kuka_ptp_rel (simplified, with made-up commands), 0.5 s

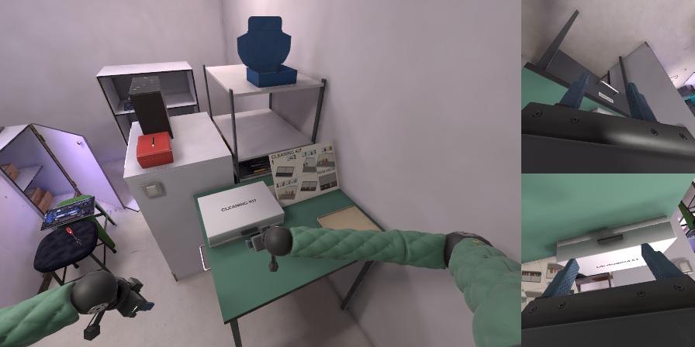R joints 44 47 -78 127 15 -73 69, 629 -100 161, 62 15 -77, -23 97 0, 100. L joints 23 72 -60 136 40 -66 23, 486 304 141, 28 -12 -95, 67 73 11, 60. Torso joints 930. Base. Head -10 37. Camera 146 -13 853, 78 -14 -61, -17 -98 0

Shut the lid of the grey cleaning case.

END
